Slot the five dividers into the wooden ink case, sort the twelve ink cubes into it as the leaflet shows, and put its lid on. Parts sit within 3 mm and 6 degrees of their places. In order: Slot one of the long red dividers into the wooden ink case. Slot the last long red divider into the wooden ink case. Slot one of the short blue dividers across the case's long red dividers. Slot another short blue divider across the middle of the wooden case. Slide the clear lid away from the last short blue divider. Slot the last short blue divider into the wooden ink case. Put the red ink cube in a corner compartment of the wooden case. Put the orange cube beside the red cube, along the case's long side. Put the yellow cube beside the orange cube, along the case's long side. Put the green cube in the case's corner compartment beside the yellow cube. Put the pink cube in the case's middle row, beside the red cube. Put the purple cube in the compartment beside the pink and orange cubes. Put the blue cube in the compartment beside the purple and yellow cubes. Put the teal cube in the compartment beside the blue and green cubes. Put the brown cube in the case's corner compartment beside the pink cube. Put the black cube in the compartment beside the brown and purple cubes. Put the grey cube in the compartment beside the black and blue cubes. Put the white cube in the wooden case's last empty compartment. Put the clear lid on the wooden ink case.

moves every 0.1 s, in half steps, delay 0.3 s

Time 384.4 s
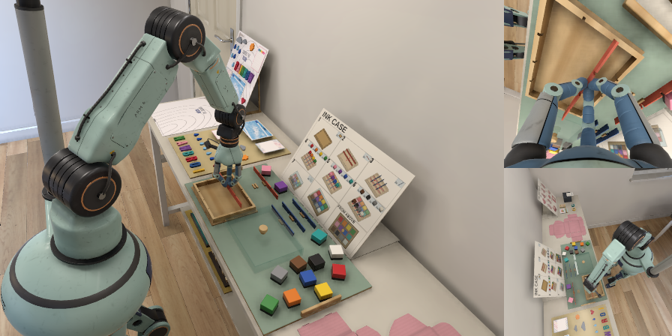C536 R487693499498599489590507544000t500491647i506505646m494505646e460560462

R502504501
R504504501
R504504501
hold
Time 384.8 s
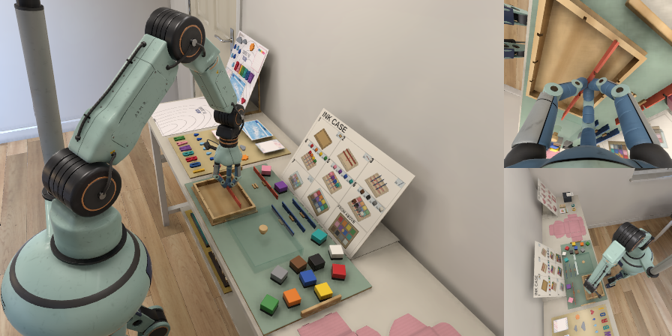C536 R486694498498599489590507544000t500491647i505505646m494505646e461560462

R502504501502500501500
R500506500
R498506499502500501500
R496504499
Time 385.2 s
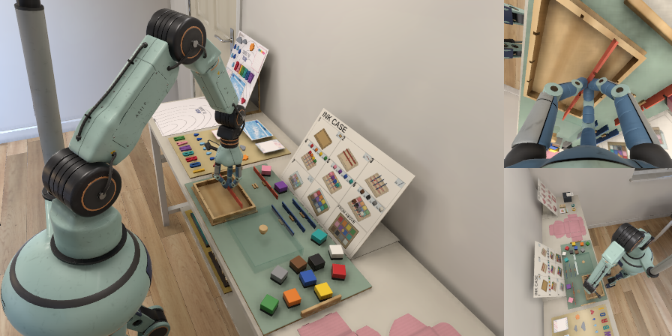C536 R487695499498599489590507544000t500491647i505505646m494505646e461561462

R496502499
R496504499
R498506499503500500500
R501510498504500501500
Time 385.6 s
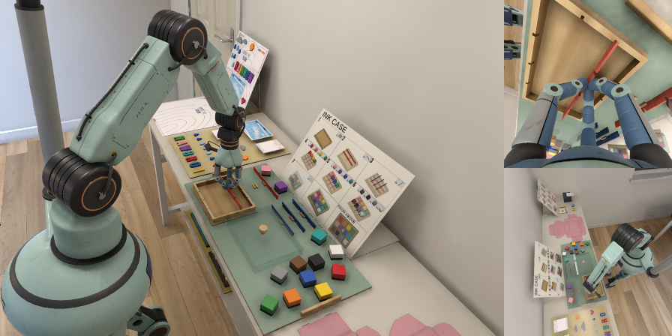C536 R487696499497599490590507544000t500491647i505505646m494505646e461562462

R503510500
R503512500502500501500
R500512500
R500508500
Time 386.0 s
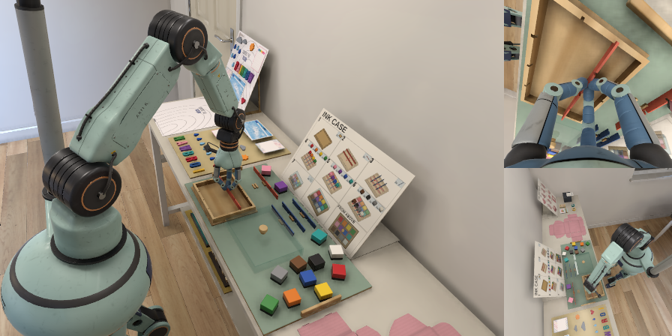C536 R486697498497600492590507544000t500491647i505505646m494505646e462562462

hold
hold
Rt500509495i491493494m510494494
Rt500502499i498498499m502498499
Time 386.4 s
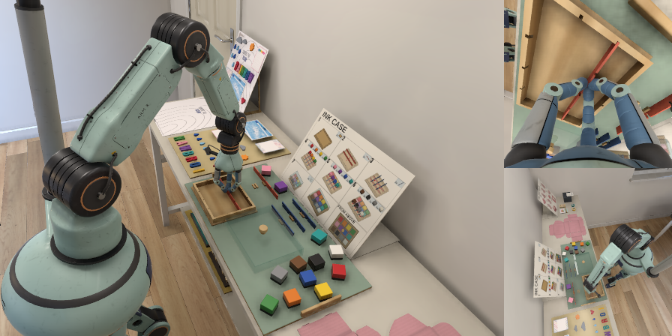C536 R487699498496600492589507544000t500491647i505505646m494505646e463563463

Rt500498500i501501500m499501500
Rt500497500i503502500m497502500
Rt500494500i506503500m494503500
Rt500490499i509504500m492504500
Rt500492500m493503501
Rt500496500i506502501m495502501
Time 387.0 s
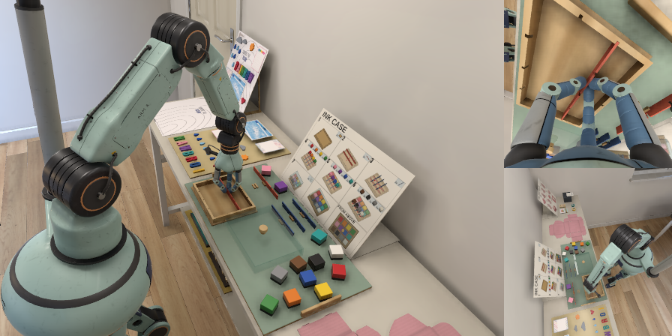C536 R487699498496600493589507544005t500488647i507506646m492506646e463563463

hold
Rt500501500i502500500
Rm499500500
hold
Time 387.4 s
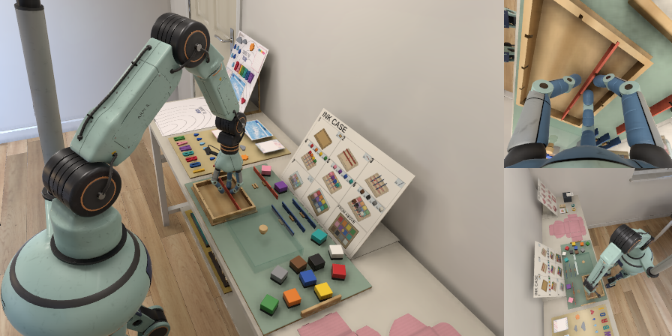C536 R487700498496600493589507544022t500480647i516510647m484510647e463563463

R500498500
R500496500
R500494500
R500492500
R503486503500502500500t500502499i499499499m502499499
R510474506500506500500t500505498i494497498m506497497
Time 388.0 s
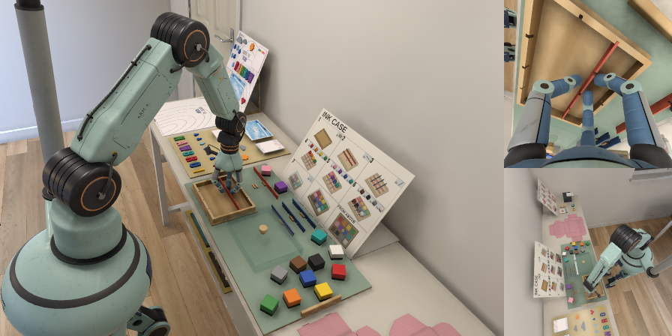C536 R487699498496600493589507544023t500481647i517510646m483510647e463563463

R522468514501516498500t500501500i499500500m501499500
R539474526501534496500t500504499i495498498m505497498
R550486533502550494500t500499501i502501501m498501501
R555494537504562493500m498501501
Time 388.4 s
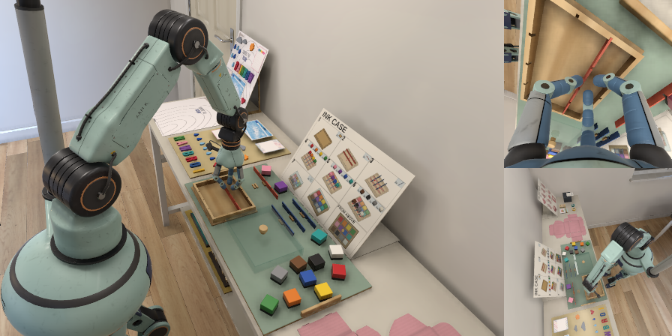C536 R489694500496600493592506539016t500484646i514508645m487508645e462561461

R555498537507566492500i502501502
R555500537507566492500
R555500537507564492500
R555500537508562494500
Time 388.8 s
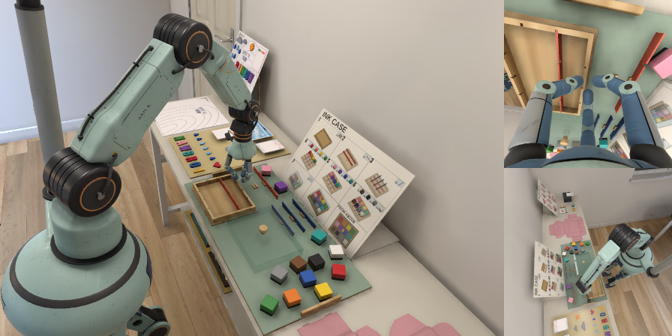C536 R501692508499600497600501496018t500483646i515509646m485508646e465565462

R552504535508554494500
R542514528505536494500
R528522519504520495500
R513514509
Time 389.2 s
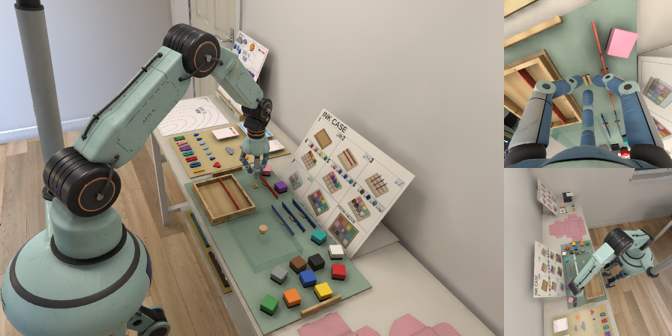C536 R512692516502600501588498453019t500483646i515509647m485509646e470571465

hold
R498500499500500500500
hold
hold
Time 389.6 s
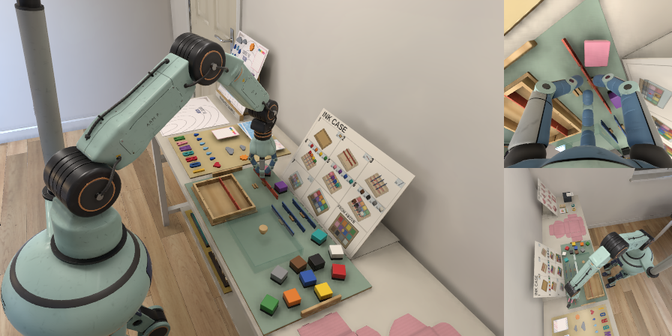C536 R516695518504600502583498445019t500483646i515509647m485509646e471575466

R500510500
R500520500
R500524500
R500522500t500505500i495497500m504498500
R500514500
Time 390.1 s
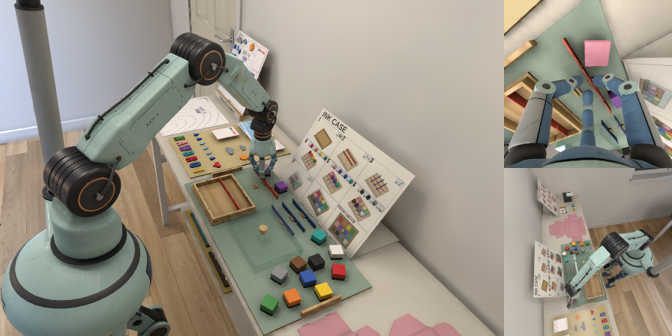C536 R516697518504600502583498445019t500483646i515509647m485509646e472576467

R500508500t500505500i495497500m504498500
Rt500505500i495497499m504498500
Rt500505500i495497500m504498500
Rt500499500i499499500m504498500
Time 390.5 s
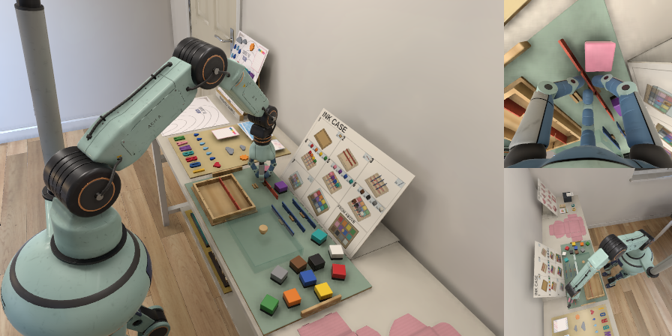C536 R516700518504600502583498445011t500487647i512507647m488507646e473578468

Rt500499500m505497500
R500502500m505497500
R500500500m506497500
R499494502t500505498i492496496m506497496
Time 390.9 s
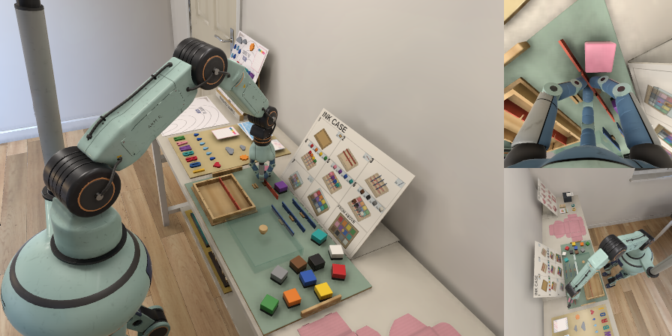C536 R516701518504600502583498445006t500489647i510506648m490505647e473578468

R497482500t500510495i485492492m512494492
R484460491t500513492i480490487m516492487
R464444477t500512493i481490488
R435452459497500500500t500511494
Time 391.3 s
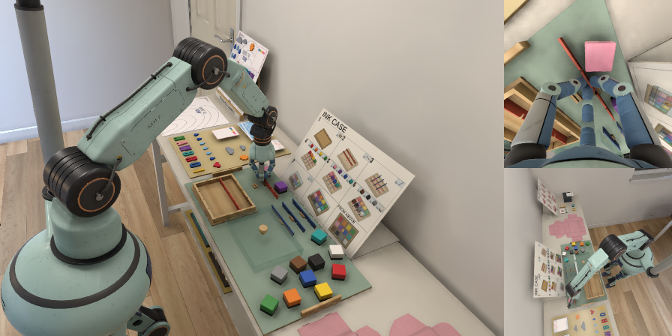C536 R516700518504600502583498445003t500490646i510505647m493503647e472577467

R411470444496500499500i482491489m515493490
R399488436
R395498435496500499500
R395502435
